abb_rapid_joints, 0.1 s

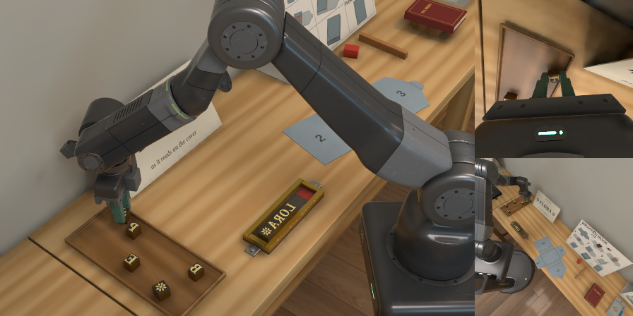R joints 6 57 70 0 52 6, 640 -131 851, 0 0 -100, -21 -98 0, 23. Torso joints 479. Camera 412 769 1830, 0 -73 -68, -100 1 -1
MoveAbsJ [6.4,57.3,70.2,-0.1,52.5,5.6], vmax, fine, tool0;
g_MoveTo 23.2;
Set_torso [479.1];

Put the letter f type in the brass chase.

MoveAbsJ [6.5,56.7,70.2,0.0,53.2,5.5], vmax, fine, tool0;
g_MoveTo 13.2;
